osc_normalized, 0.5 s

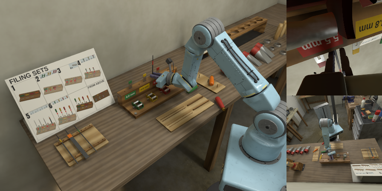R 626 -227 101, 98 -15 -10, 15 99 0, 13. Camera 260 765 819, 31 -71 -63, -92 -39 -1

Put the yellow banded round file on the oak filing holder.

[-0.002, -0.016, -0.001, 0.000, 0.000, 0.000, 0.64]
